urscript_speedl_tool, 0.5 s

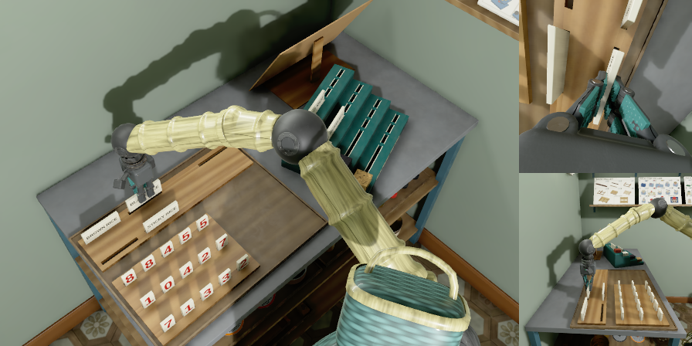R -336 1270 895, -1 100 1, -68 -1 73, 8. Base. Camera 1337, 0 80 60, 100 0 0

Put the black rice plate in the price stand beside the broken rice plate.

speedl(in_tool([-0.140, -0.068, -0.073, -0.01, 0.00, -0.07]), a=5)
rq_move(255)
set_base([0.000, 0.000, 0.000])
